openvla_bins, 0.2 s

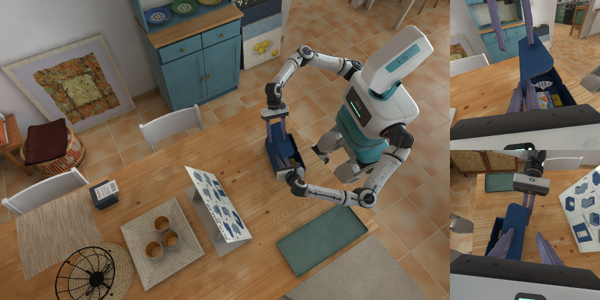R 270 -61 1383, 16 89 42, -97 22 -9, 61. L 292 42 1422, -16 -51 85, 98 -18 8, 9. Base. Camera 1429, -1 -50 -86

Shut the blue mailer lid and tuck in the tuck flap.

130 139 138 134 144 118 123 127 128 127 128 128 129 59 128 128 128
